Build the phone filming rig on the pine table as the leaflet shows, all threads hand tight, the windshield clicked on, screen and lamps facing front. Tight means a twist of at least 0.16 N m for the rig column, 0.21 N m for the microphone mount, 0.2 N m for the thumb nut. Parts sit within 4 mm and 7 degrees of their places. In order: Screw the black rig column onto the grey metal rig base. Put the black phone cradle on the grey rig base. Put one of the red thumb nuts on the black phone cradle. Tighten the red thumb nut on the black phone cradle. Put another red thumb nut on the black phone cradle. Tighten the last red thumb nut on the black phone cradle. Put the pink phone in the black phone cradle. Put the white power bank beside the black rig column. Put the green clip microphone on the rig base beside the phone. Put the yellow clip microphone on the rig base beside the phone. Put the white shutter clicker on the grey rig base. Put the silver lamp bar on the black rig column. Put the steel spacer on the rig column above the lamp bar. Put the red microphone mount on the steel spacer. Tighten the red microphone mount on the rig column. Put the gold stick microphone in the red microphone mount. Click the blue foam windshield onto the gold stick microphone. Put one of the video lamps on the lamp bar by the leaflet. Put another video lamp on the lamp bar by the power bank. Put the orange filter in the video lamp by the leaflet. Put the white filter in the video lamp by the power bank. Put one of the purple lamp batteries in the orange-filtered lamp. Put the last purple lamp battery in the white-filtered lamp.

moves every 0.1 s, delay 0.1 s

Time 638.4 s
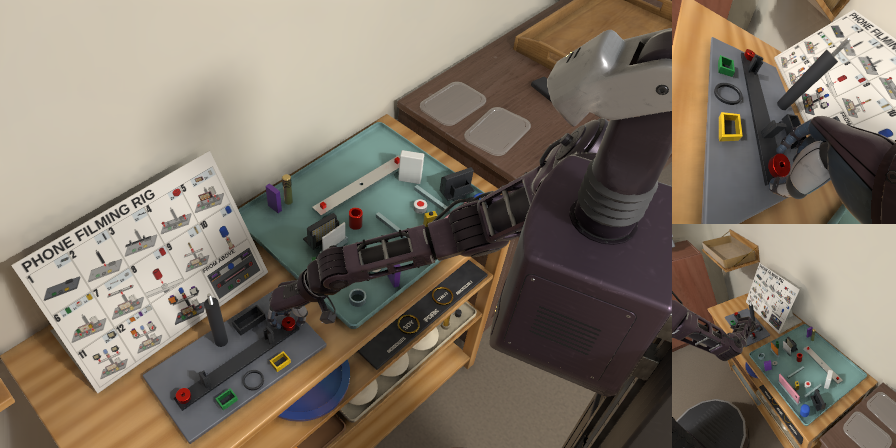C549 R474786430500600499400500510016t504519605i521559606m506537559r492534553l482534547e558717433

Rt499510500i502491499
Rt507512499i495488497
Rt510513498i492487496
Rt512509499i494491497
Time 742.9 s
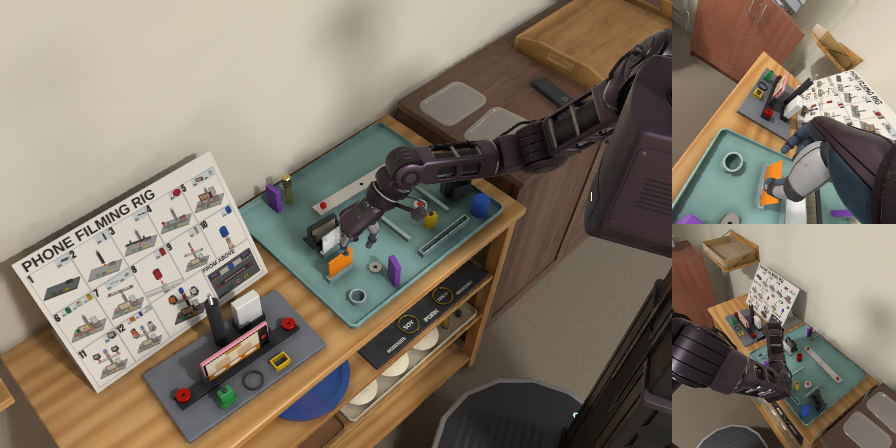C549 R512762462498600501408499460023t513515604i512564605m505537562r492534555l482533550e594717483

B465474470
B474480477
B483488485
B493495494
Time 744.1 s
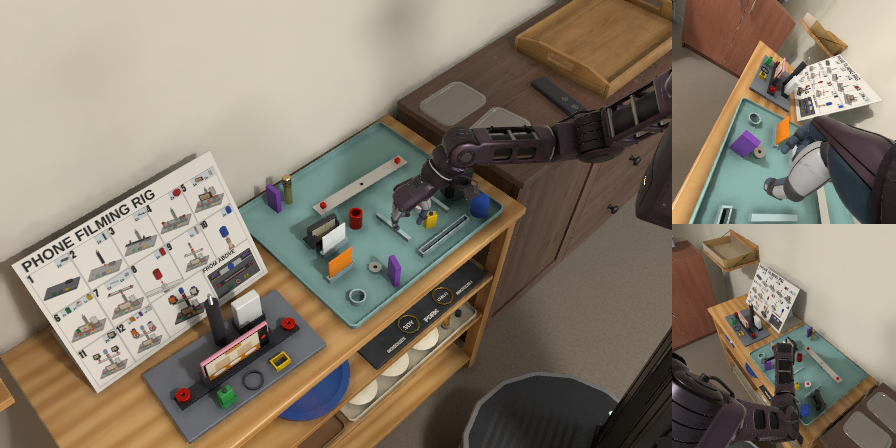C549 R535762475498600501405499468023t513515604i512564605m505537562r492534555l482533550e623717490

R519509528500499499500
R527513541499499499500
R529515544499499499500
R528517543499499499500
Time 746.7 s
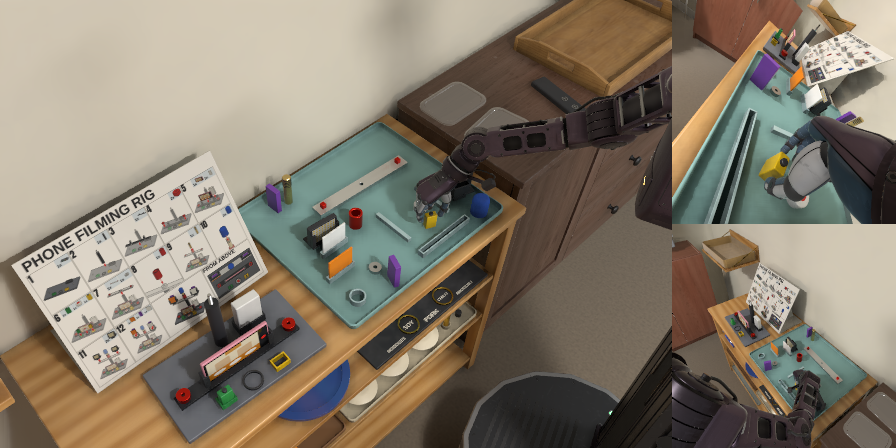C549 R551785501500600500406500466020t513517604i512562605m505537562r492534555l482533550e631715497

Rt500504500i500495500
Ri500495500
Rt500503500i500495500
Rt501500500i500498500
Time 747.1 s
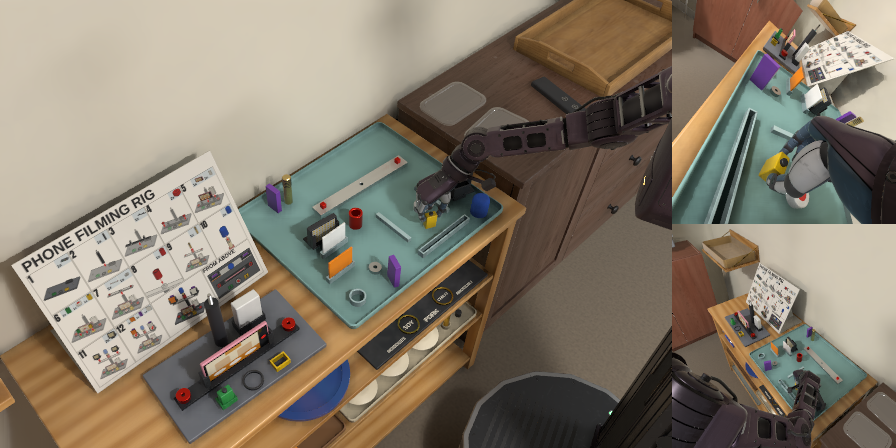C549 R551785501500600500406500466014t512521604i513557606m505537562r492534555l482533550e631715497

Rt501507499i501492498m500500499r500500499l501500499
Rt501514496i502486495m500500497r500500497l501500498
Rt501518495i503483494
R500498499m500500497l501500498
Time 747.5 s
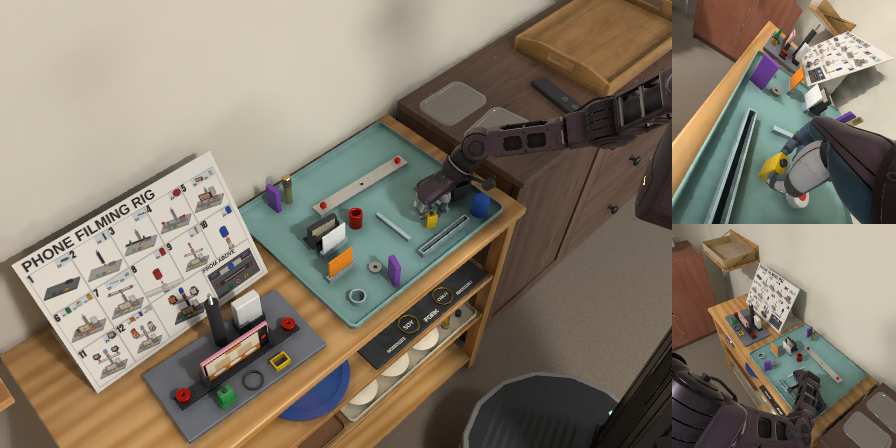C549 R551785501500600500406500466012t513521604i513555605m505537560r492534554l482533549e631715497

R500492499t501518495i502483495m500500497r500500498l501500498
R500484499r500500498
R502471496m500500497r500500498l500500498
R505462491
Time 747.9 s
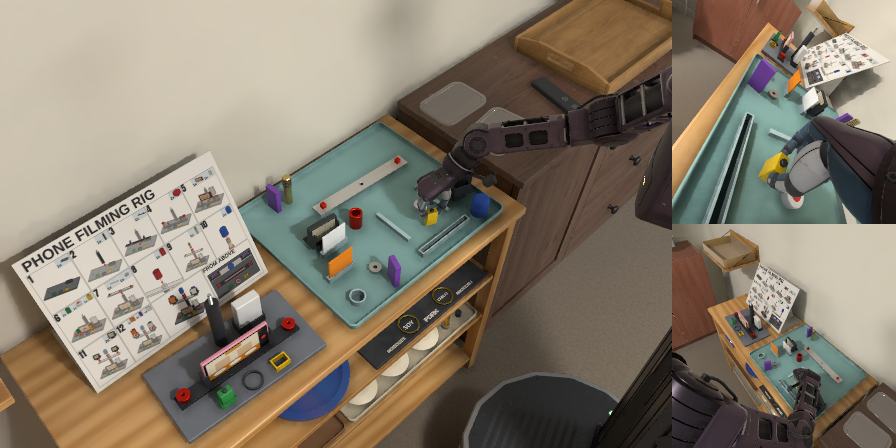C549 R551781501500600500406500466011t512522604i512555605m505537557r492533551l483533547e632715498

R511458482t502518494i503483494m500500498r500500498l500500498
R517460474m500500498r500500498
R520464469499501500500
R520470468
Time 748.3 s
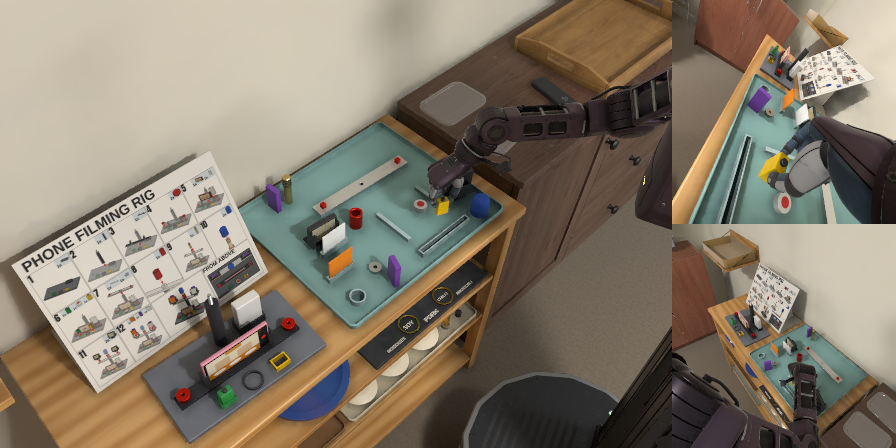C549 R556765493500600501406500466011t512522604i513555605m505537554r492533549l482533544e641713502

R516479472500501500500m500501499r500501499l500501499
R512486479
R506493489
R502498496
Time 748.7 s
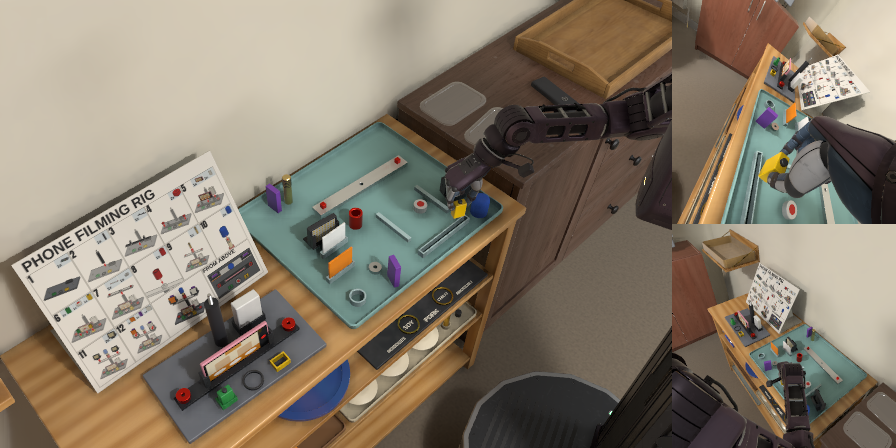C549 R562757484500600501406500467012t512522604i513555605m505538553r492534548l482534544e649714502

Rr500501499l500501499
hold
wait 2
Rr499501499
R499500498
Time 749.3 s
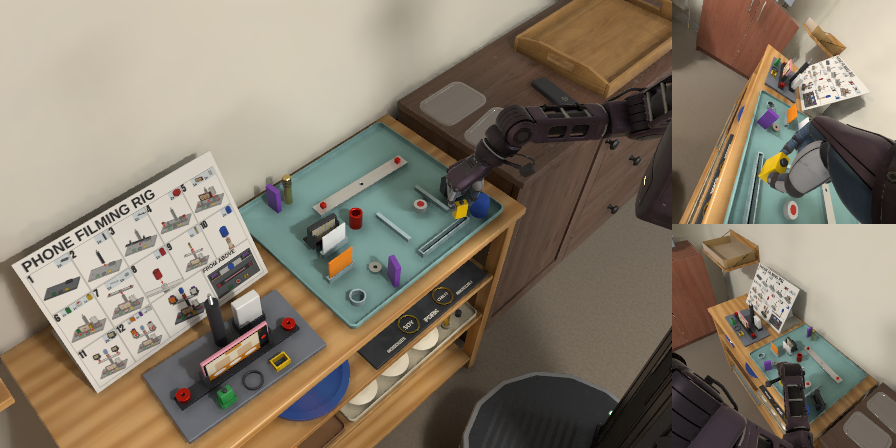C549 R563757484500600500406500467012t512522604i513555605m505538553r492535547l482535543e649714502

hold
hold
hold
B502502501
B507507506
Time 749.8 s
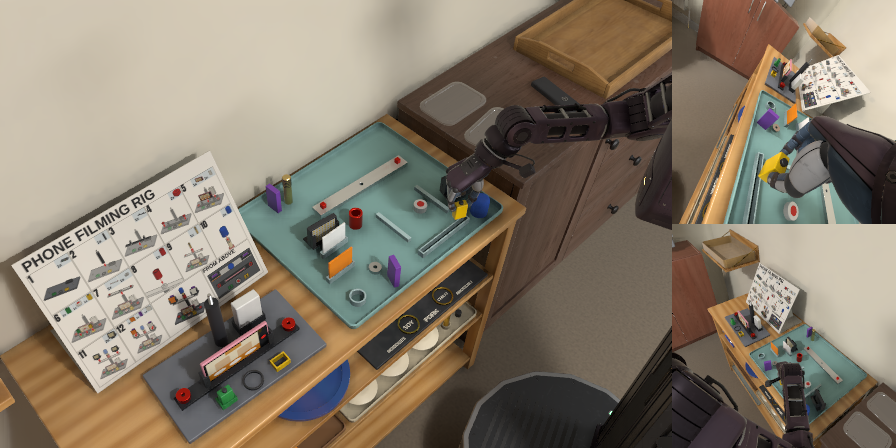C549 R562758483500600500406500467012t512522604i513555605m505538553r491536547l482535543e649714501

B515514513
B523523519
B530530525
B536537531
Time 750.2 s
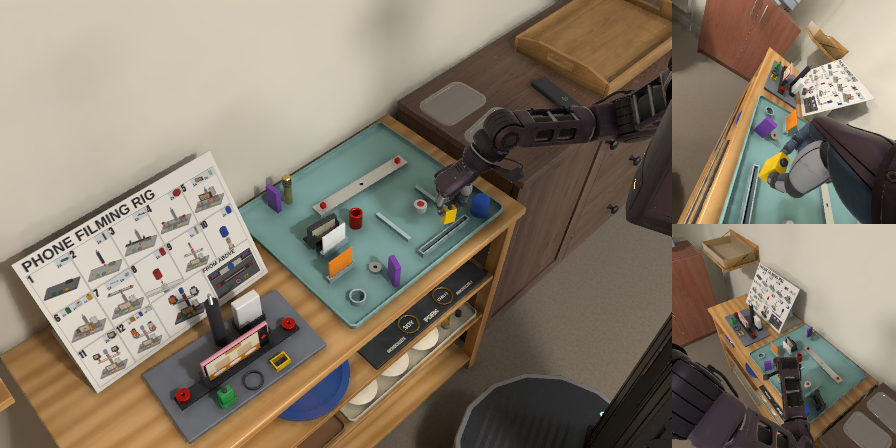C549 R554757479500600500407500464012t512522604i513555605m505538553r491536547l482535543e639714499

B541542535
B545545538
B547548540
B547549541
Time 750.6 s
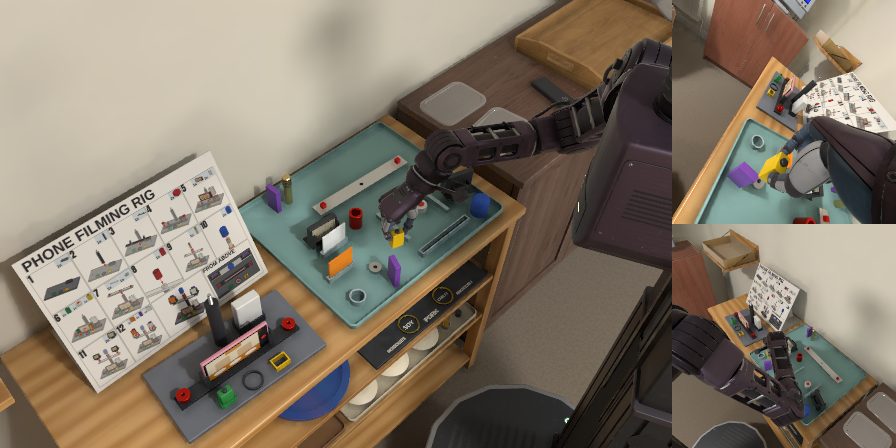C549 R528757464500600500410500456012t512522604i513555605m505538553r491536547l482535543e607714491

B548550542
B546547540
B544544537
B539540533
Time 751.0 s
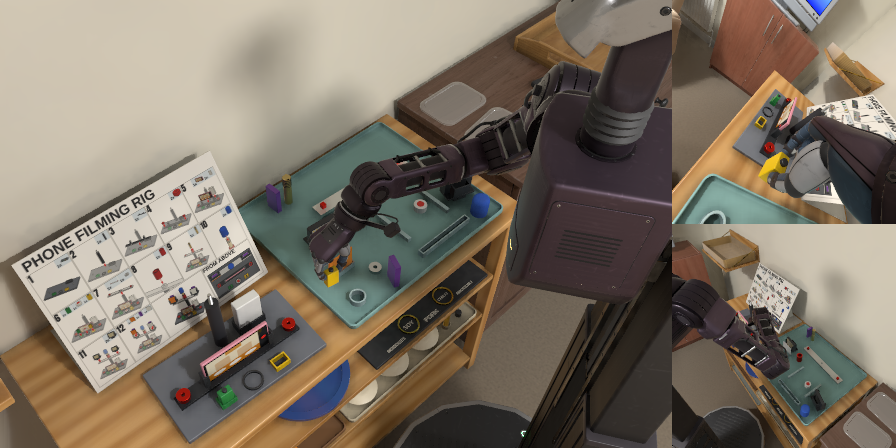C549 R491758438500600500417500444012t512522604i513555605m505538553r491536547l482535543e571714477

B534534529
B527528524
B520520518
B513512510
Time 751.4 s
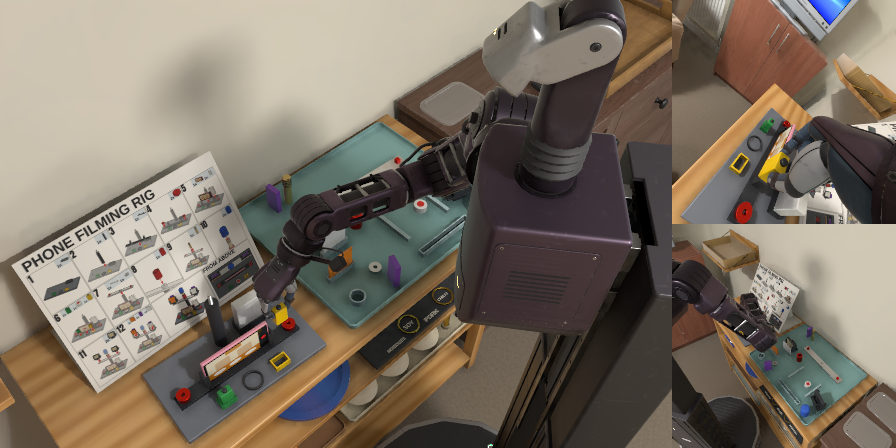C549 R470758418500600500422500437012t512522604i513555605m505538553r491536547l482535543e546714464

hold
hold
hold
hold
